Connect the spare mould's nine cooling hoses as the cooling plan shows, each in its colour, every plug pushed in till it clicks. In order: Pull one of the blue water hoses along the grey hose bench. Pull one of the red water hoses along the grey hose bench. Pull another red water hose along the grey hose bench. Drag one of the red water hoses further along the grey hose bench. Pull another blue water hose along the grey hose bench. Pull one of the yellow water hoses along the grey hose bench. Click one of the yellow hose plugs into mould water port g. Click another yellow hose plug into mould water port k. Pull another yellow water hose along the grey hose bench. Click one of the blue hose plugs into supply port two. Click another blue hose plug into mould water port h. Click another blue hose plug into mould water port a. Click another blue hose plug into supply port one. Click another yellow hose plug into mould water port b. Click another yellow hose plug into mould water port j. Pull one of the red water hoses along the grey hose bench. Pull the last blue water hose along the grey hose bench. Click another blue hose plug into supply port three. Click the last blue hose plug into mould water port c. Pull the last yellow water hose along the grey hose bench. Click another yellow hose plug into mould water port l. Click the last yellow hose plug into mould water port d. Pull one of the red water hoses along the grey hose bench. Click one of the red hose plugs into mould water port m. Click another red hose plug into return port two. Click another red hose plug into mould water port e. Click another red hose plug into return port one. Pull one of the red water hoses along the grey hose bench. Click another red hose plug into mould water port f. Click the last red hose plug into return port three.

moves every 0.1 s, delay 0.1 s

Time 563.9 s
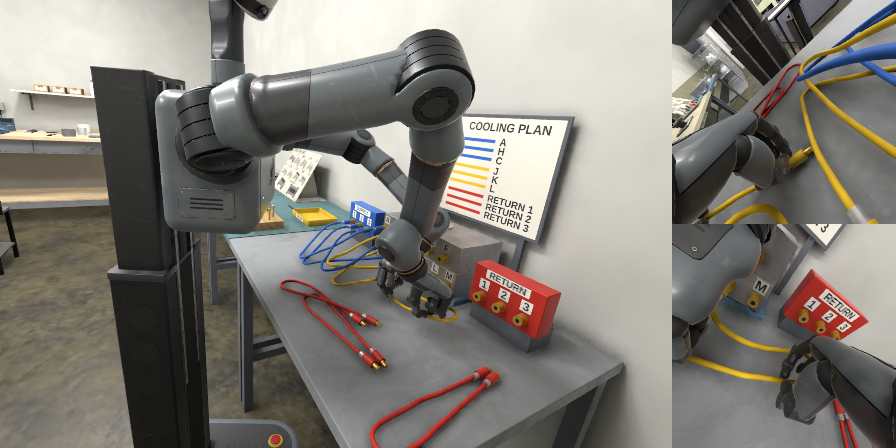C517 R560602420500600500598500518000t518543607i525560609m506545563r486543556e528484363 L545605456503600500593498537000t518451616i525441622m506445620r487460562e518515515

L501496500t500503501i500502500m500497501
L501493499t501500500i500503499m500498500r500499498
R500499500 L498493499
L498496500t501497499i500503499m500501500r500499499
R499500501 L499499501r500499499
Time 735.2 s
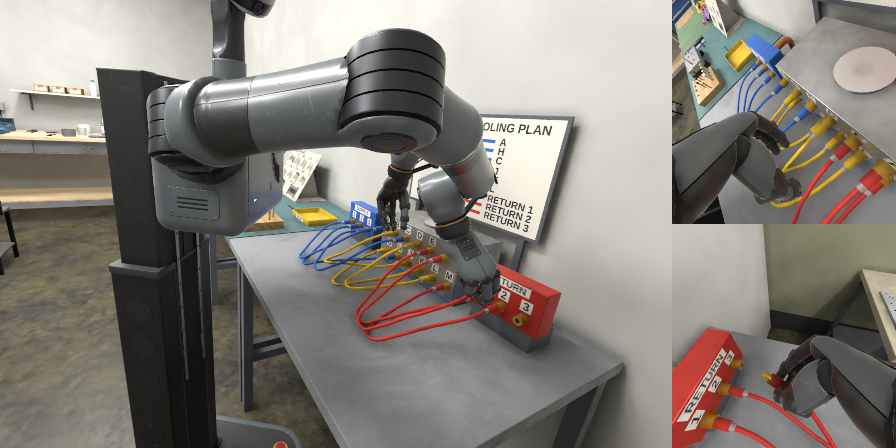C517 R579572403529586541537529412009t517537622i525563624m506562624r486543557e513490337 L544562475515590460531457415048t517485624i526421625m506421624r487460566e491486542

R509507492488495505500 L481493536484507497500
R509509494489495507500 L481493535484507497500
R510511496490496508500 L482493534483507497500
R511514497490496510500 L483493534483507497500e434497496
R511517498490497512500 L484494533483507497500e446502492
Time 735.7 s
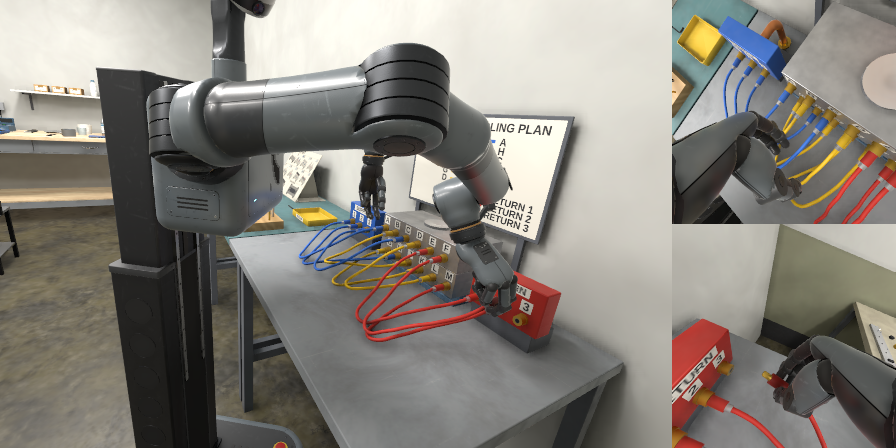C517 R583578399515596523542515411009t517537622i525563624m506562624r486543557e518494347 L533558493514572432515431430048t517485624i526421625m506421624r487460566e450482545

R512520500491498513500t503528487m500487494 L485493531484508498500e456503492
R512521502492499513500 L485494530485507499500
R509517503494499510500 L489495522489505499500
R505512503497499506500 L493496514493504499500
R503506501 L496498506
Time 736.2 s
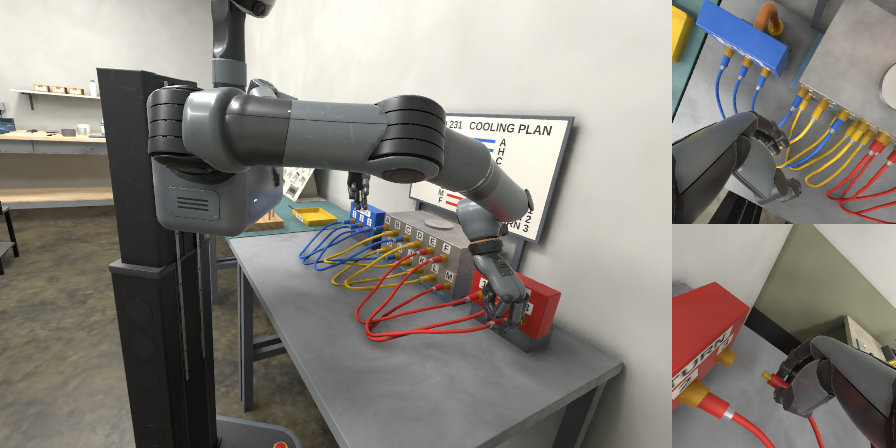C517 R588588400493599508543510410009t517537622i525563624m506562624r486543557e522503362 L524554507509551415505414449048t517485624i526421625m506421624r487460566e435483541

R501502499500500500500 L498499501499501500500
hold
hold
Rt502521491i499486495m500490496r500500499
Rt502520492i499487496
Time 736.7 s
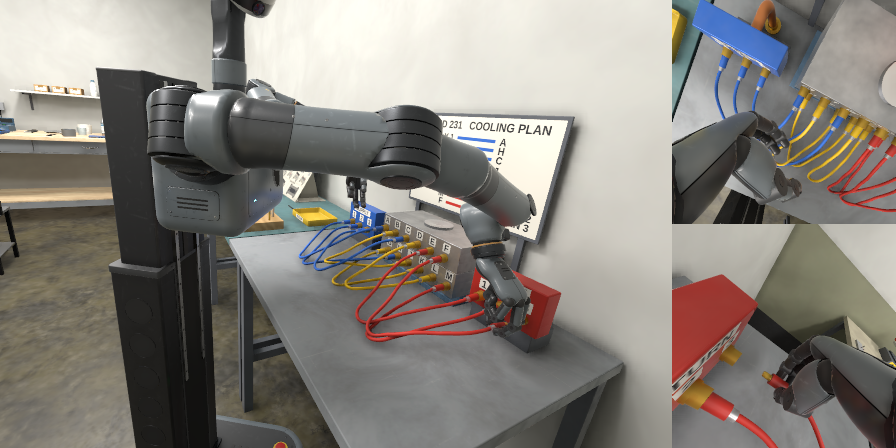C517 R589589400492599508542510410010t517537622i525563624m506562624r486543557e522504362 L524553507507550413504413451048t517485624i526421625m506421624r487460566e434483541

Rt502518493i499488496m500491497
Rt502519493m500491496
hold
hold
hold
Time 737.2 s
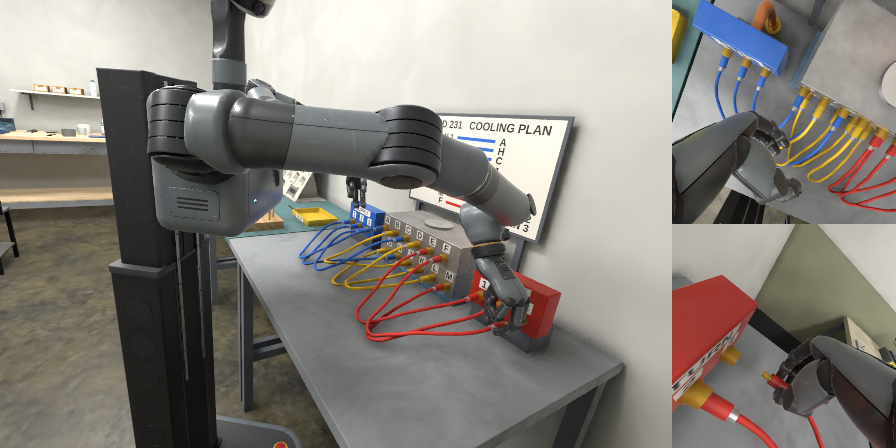C517 R589589400492599508542510410010t517536622i525563624m506562625r486543556e522504362 L524553507507550414504413450048t517485624i526421625m506421624r487460566e434483541

hold
hold
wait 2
R505501503500499500500t502521491i499487496
R511502506500498500500
R515503508501497499500
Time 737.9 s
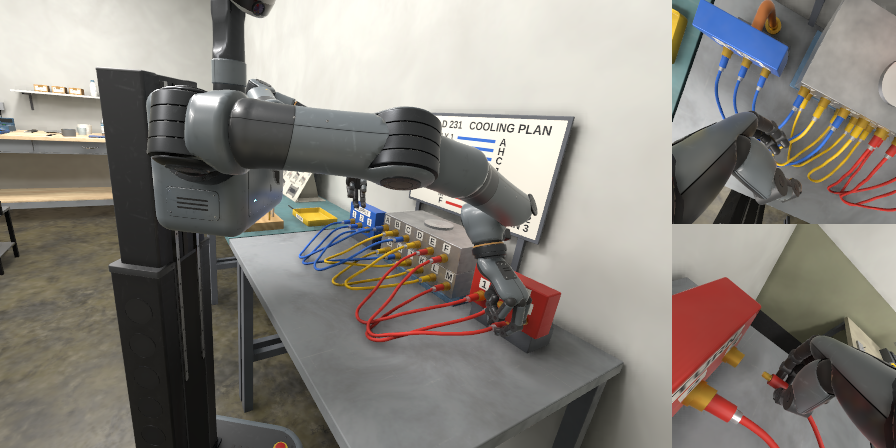C517 R591589401492599508543510411010t517536622i525563624m506562625r486543556e522505365 L523553507507550414504413450048t517485624i526421625m506421624r487460566e434483541

R516502508t503524489i499486495m500489495
R511501506t503527487i499484494m500487494
R507500504t504528487i499483494
R505500502
R505500501
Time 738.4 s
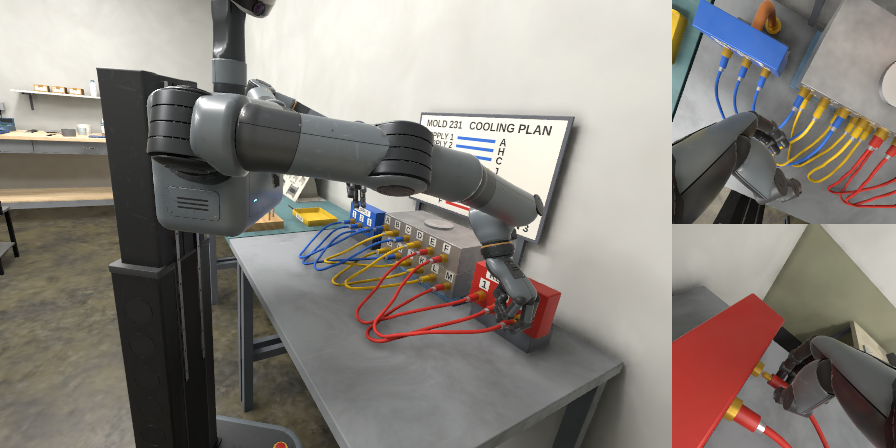C517 R597590404493599508545511411009t517537622i525563624m506562625r486543556e522509371 L524553507507550414504413450048t517485624i526421625m506421624r487460566e434483541

R504500502
R504500502
hold
hold
hold
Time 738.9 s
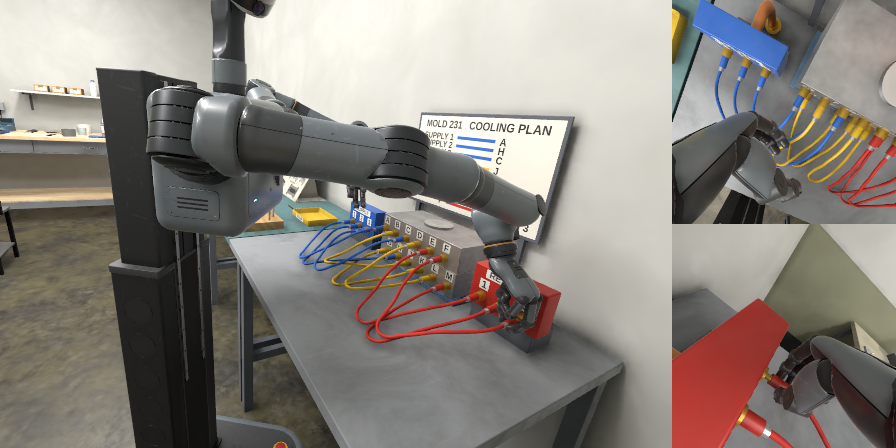C517 R598590405493599508545511411009t517537622i525563624m506562625r486543556e522510374 L523553507507550414504413450048t517485624i526421625m506421624r487460566e434483541

R502500501
R503500502500501500500
R504499503501502500500
R505499504502501500500
R506500505502500501500
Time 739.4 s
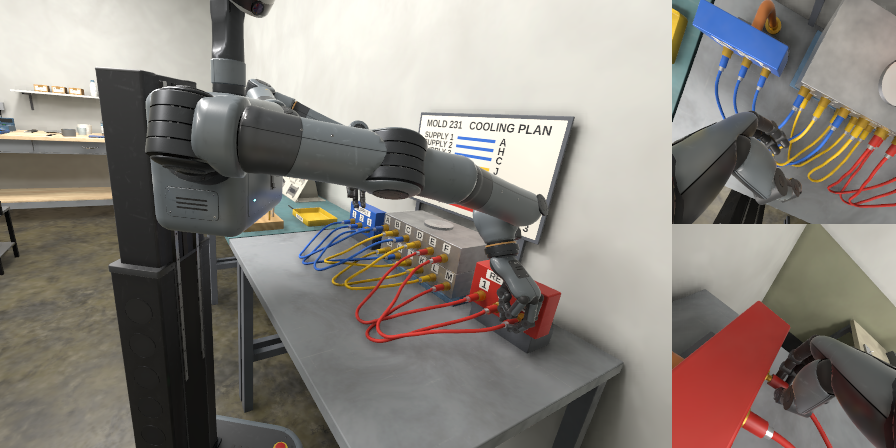C517 R599590406492599510543512411009t516537622i525563624m506562625r486543556e522511376 L523553507507550414504413450048t517485624i526421625m506421624r487460566e434483541

R506500505502499501500
R507499506502499500500 L500501501
R507499507503499500500
R506499508503499500500
R506500507502499501500
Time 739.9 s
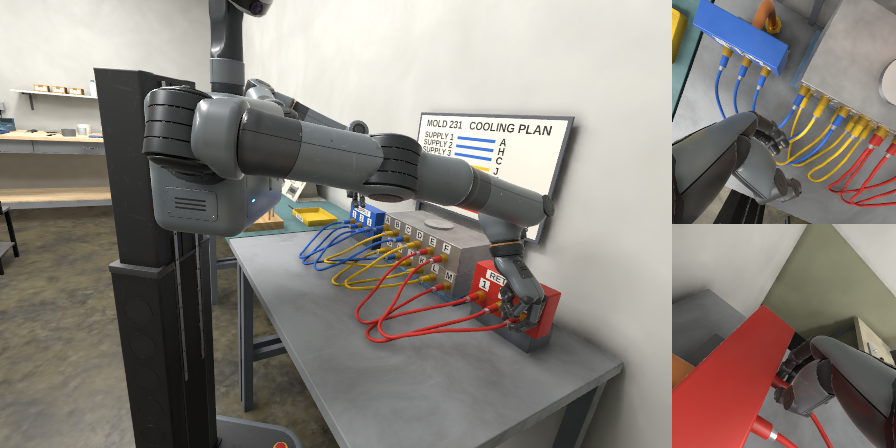C517 R601590406490599513543516411009t516537622i525564625m506562625r486543556e521513379 L523553507507550414503413450048t517485624i526421625m506421624r487460566e434483541

R505500506503499501500 L501501502500499500500
R505499505503499500500
R506500504503499500500i499484494m500484492
R507500503503499500500
R507500503503499500500 L503501501
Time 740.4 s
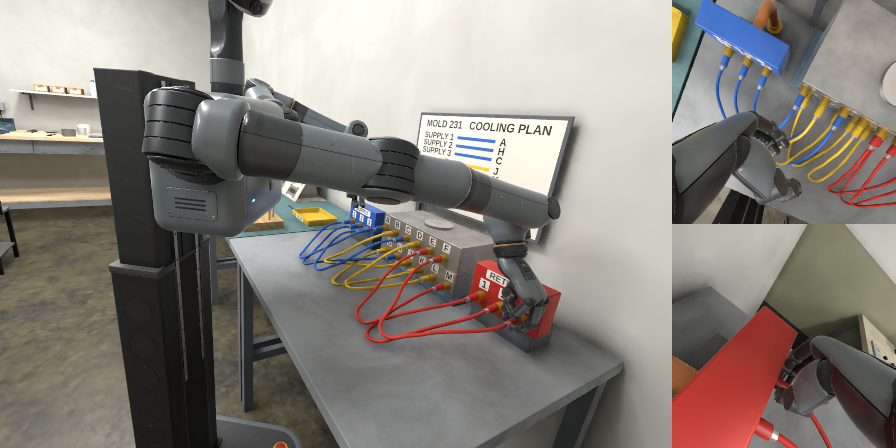C517 R601590406488598516542520412009t516537622i525563624m506562625r486543556e521514380 L523553507508550414504413450048t517485624i526421625m506421624r487460566e434483541

R508499503503499500500
R508499504503499500500
R507499505503499500500
R504499504
R501499502
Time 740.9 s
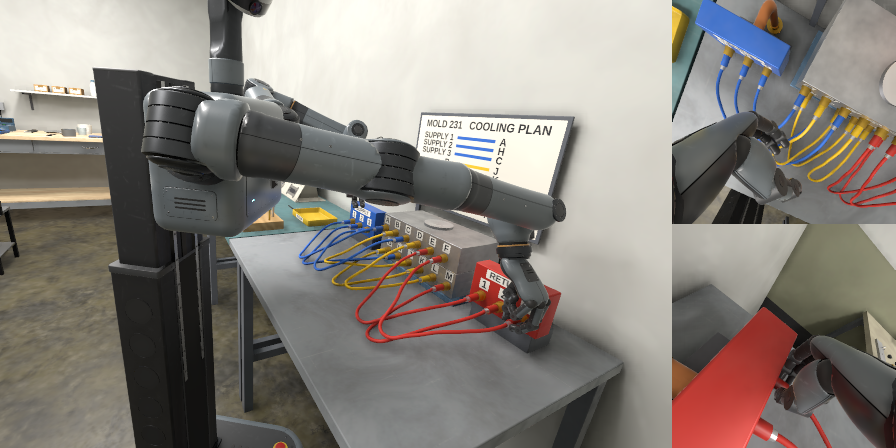C517 R601590406486597520542524412009t516537622i525563624m506562624r486543556e521514378 L523553507508550414504413450048t517485624i526421625m506421624r487460566e434483541

R499499500 L503502501
R498499500
R498499500 L500500500
hold
R498499500 L500499500500501500500
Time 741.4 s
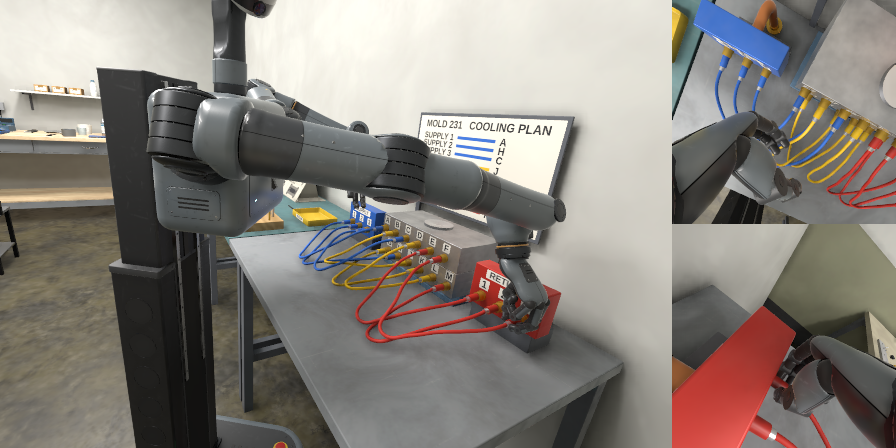C517 R601590406487597520543524413009t517537622i525563624m506562624r486543556e522513374 L524554507508550414504413450048t517485624i526421625m506421624r487460566e434483541

L500500500
hold
Rt504529486i499482494m500484492r500500501
R499499500t502519492i499489496m500490495r500499503
R500499500t501499499i500502499m500503499r500497506
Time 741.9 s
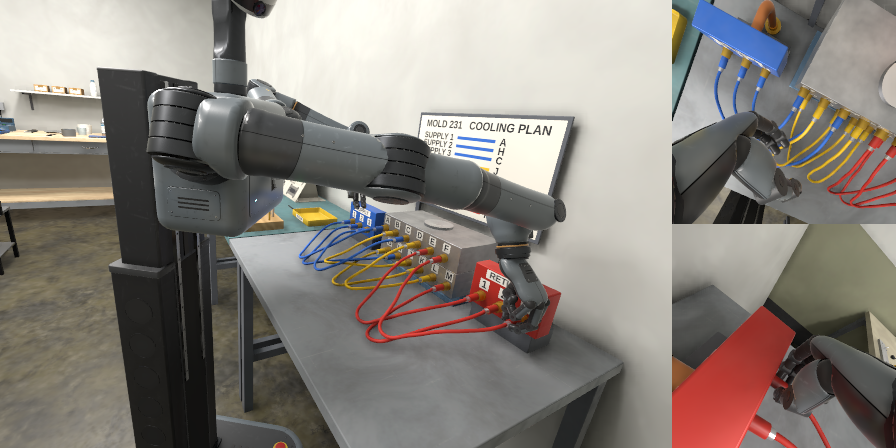C517 R601590406487597520543524413009t517536622i525563624m506561624r486543557e522513374 L524554507507550414504413450048t517485624i526421625m506421624r487460566e434483541

R500499501t500484501i501511500m500512500r500500507 L498499500
R499498500t500482501i501512501m500514501r500499508
R499494500499500499500t499483501i501510501
R497491499498500499500t500493500i500504500m500504500
R492487496497499498500
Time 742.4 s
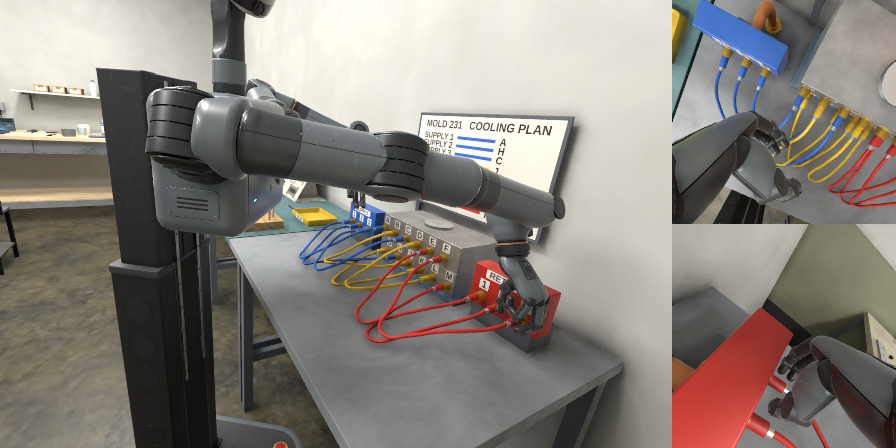C517 R600588406488597519543522413041t517518623i526576625m506575625r487541567e522511373 L523554507507550414504413450048t517485624i526421625m506421624r487460566e434483541

R485485492495498497500t500501500i500499500 L500500500
R478487489494498496500
R474492488495499496500
R479495490496499498500
R487497493497499499500
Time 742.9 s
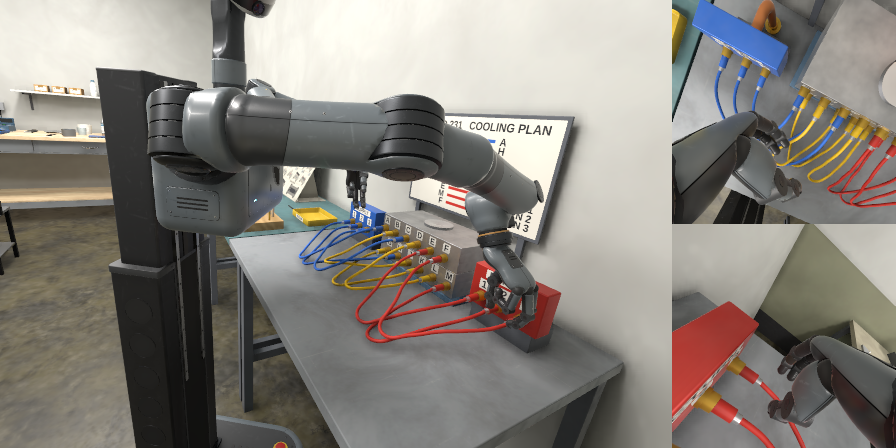C517 R590582400495599510547511412040t517519623i526575625m506575624r487541567e521500358 L523554507507550414504413450048t517485624i526421625m506421624r487460566e434483541

R494499496
hold
hold
hold
R498494498t500496500i500504500m500504500
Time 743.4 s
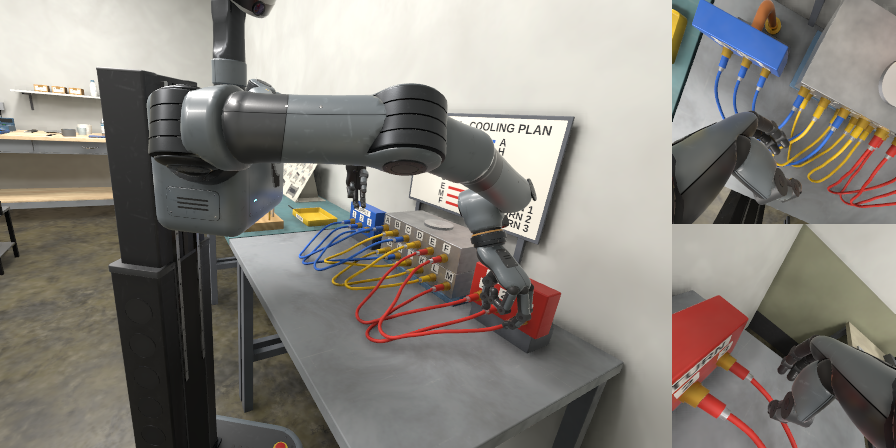C517 R588582399495599509547510412040t517519623i526575625m506575624r487541567e521499357 L524554507507550414504413450048t517485624i526421625m506421624r487460566e434483541

R494487496502501501500
R484480489506502503500
R474476481510502505500
R468477475513503506500
R465480474516504507500
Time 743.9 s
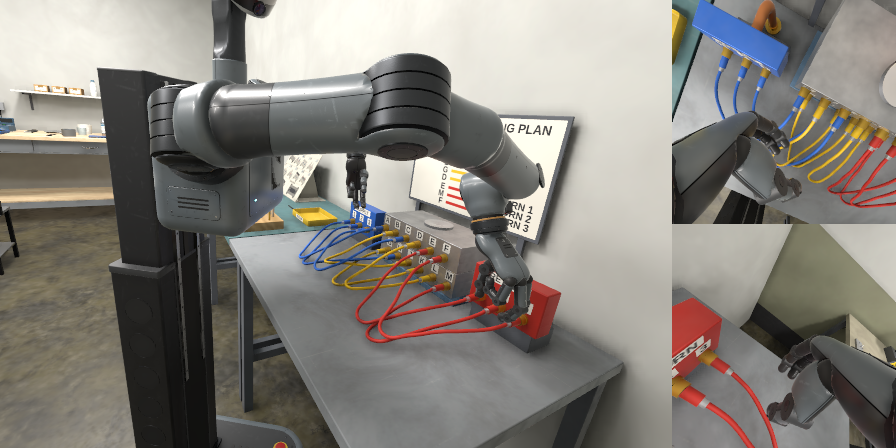C517 R578571391490597522543524413047t517515623i526578625m506579624r487541567e515492340 L524554507507550414504413450048t517485624i526421625m506421624r487460566e434483541

R465483475517504507500
R467485476517504507500
R468487477517504508500e463497462
R469487477517503507500
R470488478517503507500
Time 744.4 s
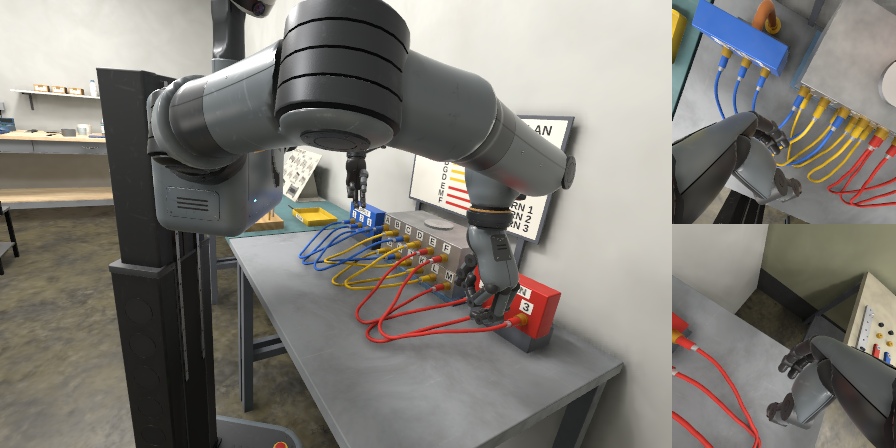C517 R561563378480583551532555423047t517515623i526578625m506579624r487541567e496490316 L524554507507550414504413450048t517485624i526421625m506421624r487460566e434483541

R471488478517504507500
R472488479518504506500
R473488480518504505500
R474488481517504505500
R475488482515503505500
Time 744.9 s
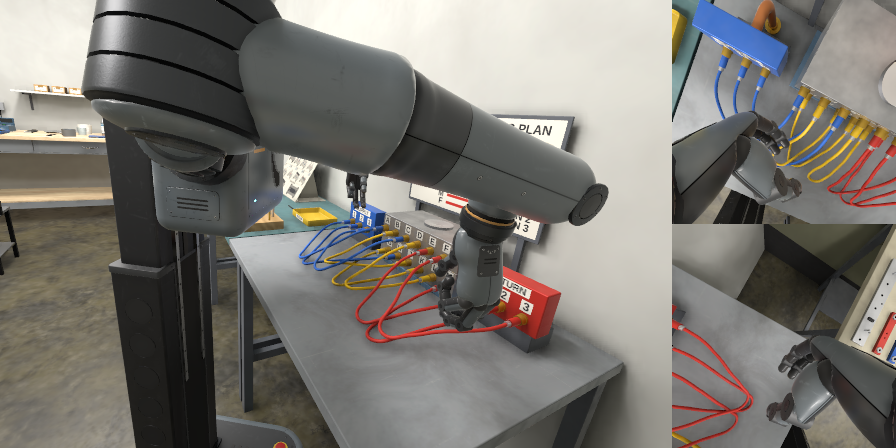C517 R546555367476561576519580442047t517515623i526578625m506579624r487541567e474491303 L524554507507550414504413450048t517485624i526421625m506421624r487460566e434483541

R481491486511502503500
R488494492508501502500
R495497496
hold
hold
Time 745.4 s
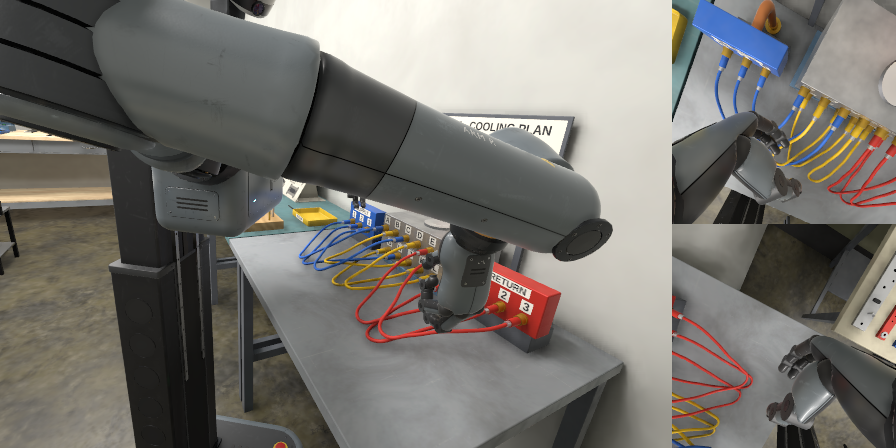C517 R540552363476550583515587452047t517515623i526578625m506579624r487541567e466490301 L524554507507550414504413450048t517485624i526421625m506421624r487460566e434483541

hold
hold
hold
hold
hold
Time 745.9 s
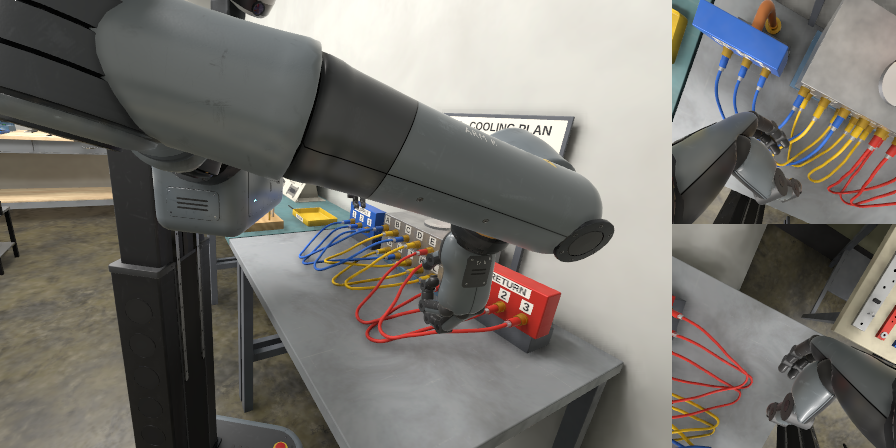C517 R540552363476550583514587452047t517515623i526578625m506579624r487541567e466490301 L523554507507550414504413450048t517485624i526421625m506421624r487460566e434483541

hold
hold
hold
hold
hold
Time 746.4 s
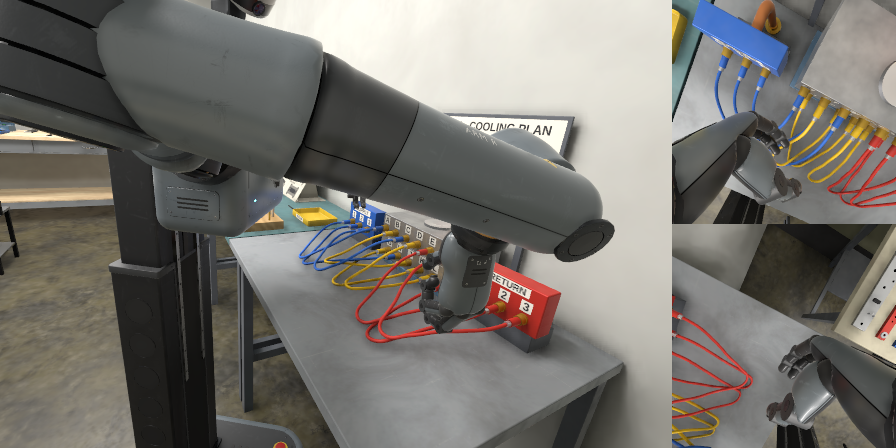C517 R540552363476550583514587452047t517515623i526578625m506579624r487541567e466490301 L523554507507550414504413450048t517485624i526421625m506421624r487460566e434483541

done
